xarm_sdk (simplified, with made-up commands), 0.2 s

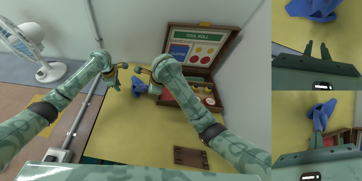R 478 -52 901, 34 13 -93, 94 -8 33, 2. L 524 123 838, 8 -21 -97, -99 -8 -6, 28. Base. Head 3 54. Camera 152 4 1328, 58 3 -81, 5 -100 0
right.set_servo_cartesian([478.5, -51.8, 901.0, 160.3, -8.4, 88.0])
right.set_gripper_position(15)
left.set_servo_cartesian([524.0, 122.8, 838.2, -176.4, -12.4, -86.1])
left.set_gripper_position(216)
base.move(0.0, 0.0, 0.0)
head.move(2.9, 54.4)

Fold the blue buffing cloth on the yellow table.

right.set_servo_cartesian([478.3, -52.2, 903.6, 159.7, -8.4, 87.7])
right.set_gripper_position(37)
left.set_servo_cartesian([524.1, 123.0, 837.9, -176.4, -12.3, -86.1])
head.move(3.1, 54.4)
